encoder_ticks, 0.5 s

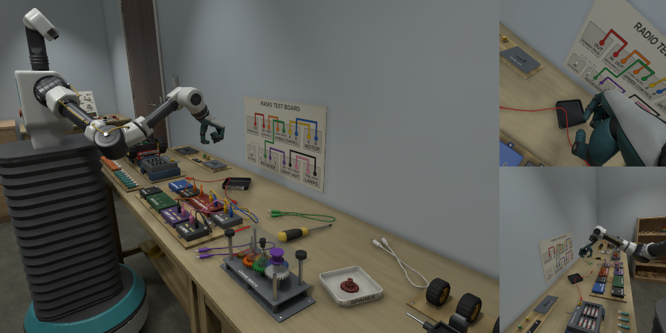R joints 30 54 94 60 -86 1, 510 -482 205, -5 7 -100, 99 10 -4, 8, tips 18 30 106, 18 64 108, 6 43 74, -10 40 66, -22 39 60. Torso joints 341. Base. Camera -110 -1652 533, 54 78 -31, 82 -57 -3
2392,2660,3117,2732,1072,2056,8,18,30,106,18,64,108,6,43,74,-10,40,66,-22,39,60,341,0,0,2048

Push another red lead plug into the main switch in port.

2412,2550,3109,2925,1007,2026,8,18,30,107,18,64,108,6,44,74,-10,41,66,-21,39,60,341,0,0,2048
